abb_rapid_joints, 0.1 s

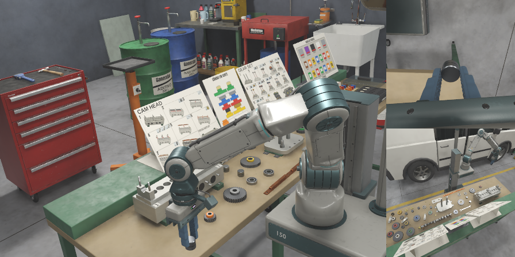R joints -32 38 -73 114 42 62 23, 466 -166 227, 1 1 -100, 99 11 1, 29. Torso joints 568. Base. Camera 1036 460 906, -65 -65 -40, -68 73 -9
MoveAbsJ [-32.5,37.8,-73.5,113.6,42.5,61.7,23.2], vmax, fine, tool0;
g_MoveTo 28.5;
Set_torso [568.1];
Set_base [0.0,0.0,0.0];

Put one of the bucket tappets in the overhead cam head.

MoveAbsJ [-32.0,37.6,-73.9,114.2,42.5,61.5,23.3], vmax, fine, tool0;
g_MoveTo 0.0;
Set_base [-0.1,0.0,0.0];
